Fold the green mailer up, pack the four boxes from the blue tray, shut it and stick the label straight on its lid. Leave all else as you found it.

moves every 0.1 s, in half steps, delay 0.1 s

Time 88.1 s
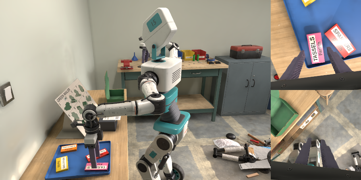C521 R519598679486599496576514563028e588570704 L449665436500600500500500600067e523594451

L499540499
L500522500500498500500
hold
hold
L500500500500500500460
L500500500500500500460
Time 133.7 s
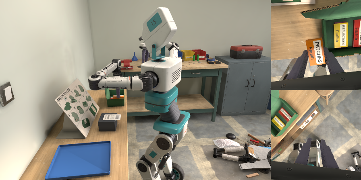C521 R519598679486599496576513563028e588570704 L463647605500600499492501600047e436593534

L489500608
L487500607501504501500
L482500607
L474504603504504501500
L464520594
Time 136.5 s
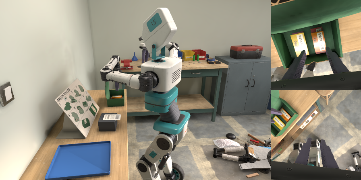C521 R518598679486599496576514563028e588570704 L459646643500600501505499600060e448590569

L538466410499530499489e471470434
L532466408499530499500e475464429
L526470411499528499500e479472430
L515482444497518497500e491478459
L505494480e498490487
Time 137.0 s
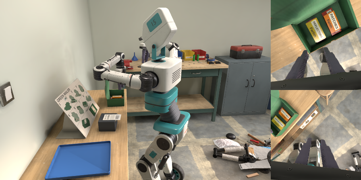C521 R519598679486599496576514563028e588570704 L468636619499600501532499595049e440583550

Le502498504
hold
hold
hold
hold
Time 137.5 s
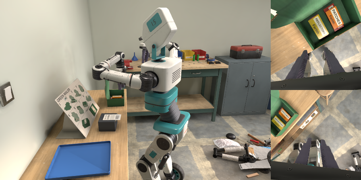C521 R519598679486599496576514563028e588570704 L469635616500600500535500594049e440581548

hold
B500500503
B500500509
B500500516
B500500523
R499500499 B500500529
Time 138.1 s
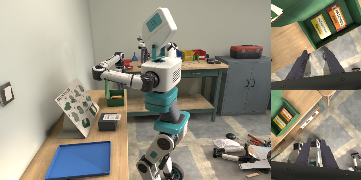C521 R515598677486599495574514566028e585570705 L467635613500600500531500595049e441581545

B500500535
B500500541
B500500547
L500500497 B501500552
B501500557
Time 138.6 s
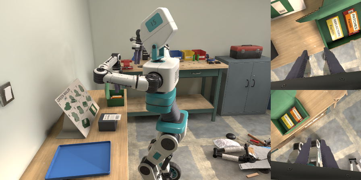C521 R499598670487599493563514576028e566570708 L462635599500600500516500599049e446582529

B500500562
R499500499 B500500566
B500500570
B500500574
B500500577
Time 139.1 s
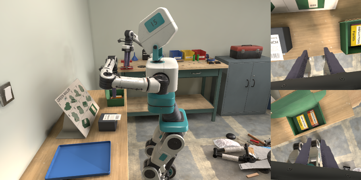C521 R477598653489599490542514590028e532570707 L459635575500600500491500600049e459582504

B501500579
B501500580
B500500582
B500500583
B500500584
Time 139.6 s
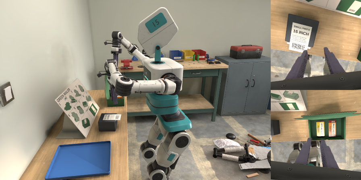C521 R456598625493599487513514598028e493570694 L462635546500600500461500592049e485582478

B500500584
B500500583
B501500581
B501500580
B500500578
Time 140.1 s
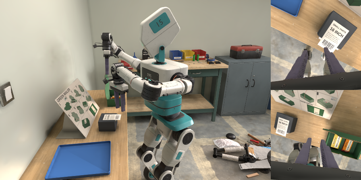C521 R444598592497599486481513597028e458570668 L475635518500600500434500575049e518582461

B500500575
B500500571
B501500568
B501500564
B500500559
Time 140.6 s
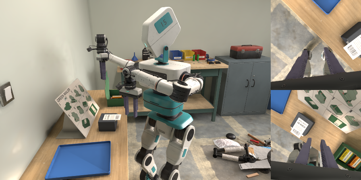C521 R443598561501599485455513588028e435570637 L493635499500600500416500554049e551582455

B500500554
B500500550
B500500544
R499500501 B500500538
L499500501 B500500532
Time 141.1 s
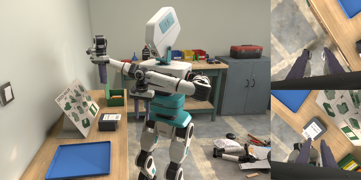C521 R448598540504599486439513578028e425570612 L509635488500600501407500537049e575582457

B500500526
B500500519
B500500512
R499500501 B500500506
B497500501
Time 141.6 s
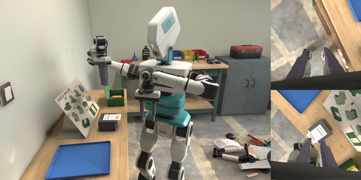C521 R451598532505599486433513573028e422570600 L515635485500600500405500530049e585582459

B488500499
B477500499
B466500500
L500498503 B457500499
B449500499
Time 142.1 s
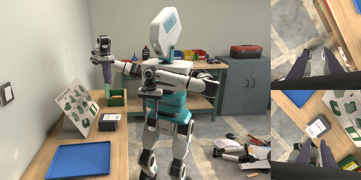C521 R456598542505599486433514573028e426570608 L520636495500600501405500530049e589582467

B443500499
B438500498
B435500498
B434500498
B435500499
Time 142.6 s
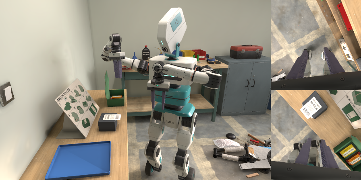C521 R471598572505599486434514574028e441570638 L535635525500600500405500531049e603582496

B439500499
B443500499
B449500498
B457500499
B467500499
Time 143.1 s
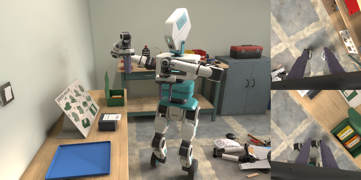C521 R486598601504599486434514574028e457570667 L550635554500600500405500531049e618582525

L500502497500500500500 B477501499
B487501500
B496500498
B501499492
B501500483
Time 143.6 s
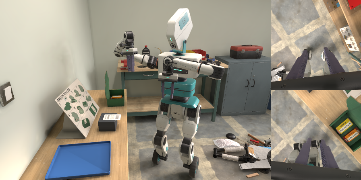C521 R490598609504599486435514574028e462570678 L554635561500600500405500532049e623581534

B501500474
L500498503 B501500464
R500500503 B501500456
L497500500 B501500448
B501500441
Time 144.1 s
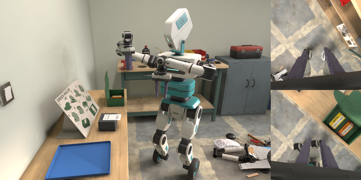C521 R485598622503599485445514582028e466570692 L542635566500600500410500544049e609581531

L499500501 B502500435
B502500430
B502500426
R499500501 B502499423
B503499421
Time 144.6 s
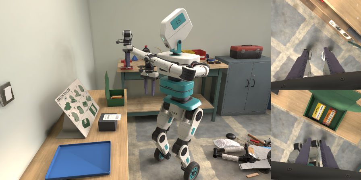C521 R482598651499599485468514594028e480570722 L522635582500600500425500566049e578581530

B503500420
B503500420
B502500422
B502500425
B502500428
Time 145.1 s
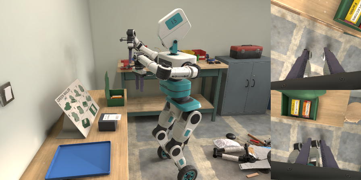C521 R486598684494599486498514599028e507570752 L504635606500600500448500585049e543581539

B502500432
B502500438
B502500445
B502500453
R500500497 B501500461
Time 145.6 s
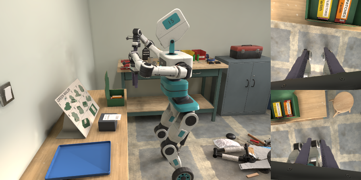C521 R497598707491599488521514597028e535570769 L496635627500600500470500595049e517581555

B501500469
L501500499 B501500478
L500500497 B501500488
R499500499
hold
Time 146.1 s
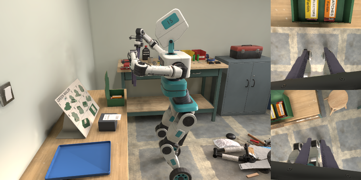C521 R502598715490599489530514594028e547570774 L494635636500600500478500598049e507581563

hold
hold
R471520485498514496500 L484500485502514504500
R445538469495528493500 L466500469506528508500
R433546461495534490500 L460502461508534510500
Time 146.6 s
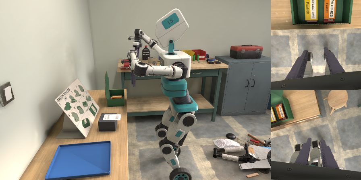C521 R498601713491599488537514592028e545570773 L492635633498600501485499599049e507582561

R431544463495536490500 L461502462508534510500
R433544464495534493500 L461500465508534510500
R433544464495534493500e457494470 L463500467508534510500
R433544464494534492500e459490465 L461500465506534511500
R433544464494534492500e457498464 L463500464506534511500
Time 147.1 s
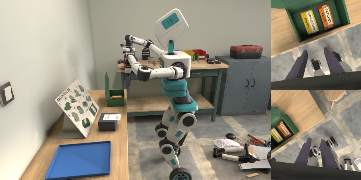C521 R480613702497599486566512574028e532568765 L481635623491599511518491598049e512586549

R431544463495534493500 L461500465506534511500
R433546461495534493500 L463500467508534510500
R433546461495536493500 L464500465508532510500
R431544463495536493500 L464500465505532510500
R431542463494534495500 L464500465506534511500
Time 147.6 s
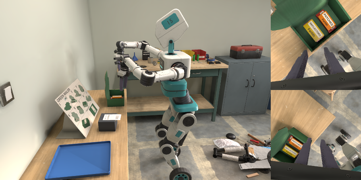C521 R461625692500599483587508549028e519569754 L471635614487597521549488586049e518591539

R433542464493534493500 L464500465508534510500
R430536467494534492500 L464500465508534510500
R428526470495534493503 L463500467506534511500
R425504478495534493500 L466502466506532511500e509502487
R424486488495532493500 L467500468506532511500
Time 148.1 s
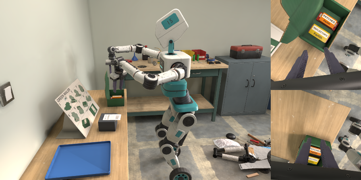C521 R442634684502597478598502519028e507574738 L461636605487594532575488565049e522594534

R452484494497520497500 L466498466506532511500
R481494497500508500500 L466500466506534508500
L464500468508534510500
L464500471506534511490
L460502475506534511500
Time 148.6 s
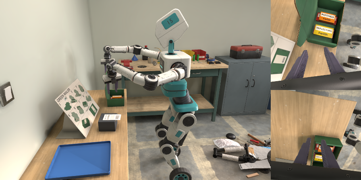C521 R434632683502597476600500506031e502575725 L451636595491590542592492537049e522596534

L455502481506534511480
L452504484506534511500
L454502488505532510500
L471502493502520507500
L490500499
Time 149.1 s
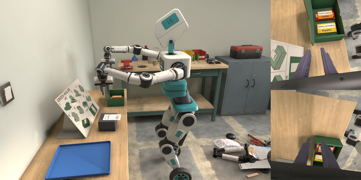C521 R433632683501597476600500506031e502575726 L439636591498587550600499507029e514596544

hold
hold
R503506481500500500497 L499506516500500500497
R507510463 L500510533500500500496
R506512454 L501512541
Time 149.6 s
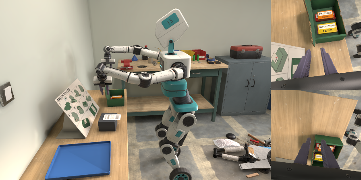C521 R434633680501597476600500506031e502575725 L439637593497587550600500506029e513595546

R506510457 L499512537
R504506474 L500508521
R501502493 L500502506
hold
R500500500500500500472 L500498500501500501474
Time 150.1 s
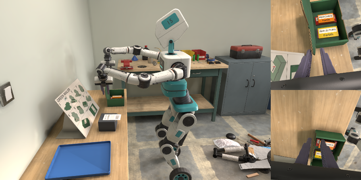C521 R435634673501597476600500506028e501576722 L439639599497587550600500506025e512597548

hold
hold
hold
R503500500500502500500 L501500501500498500500
R507500498500516500500e508488518 L507500501500484500500
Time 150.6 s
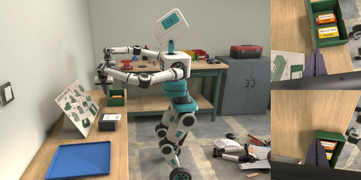C521 R435634673501597476600500505002e501576722 L439639599497587550600500506001e512597547

R511500499499530499500 L513500504500470500500e526504456
R513500498499534499500 L516500503500466500500
R514500496499536499500 L516500503500464500500
R514500496499536501500 L516500506500464500500
R515500495499536501500 L515502508500464500500
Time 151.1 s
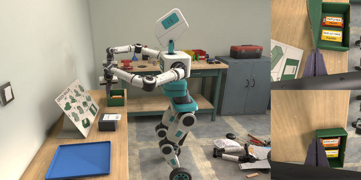C521 R438634673494597477597501477002e504572729 L443639600482586547594501535001e519599537

R514500494499538501500 L516502509500464500500
R514500494499536501500 L516502509500464500500
R514500494497536500500 L515500511500466500500
R512500492497536500500 L513500512500466500500
R511500491499536501500 L513502512501464501500e507490493
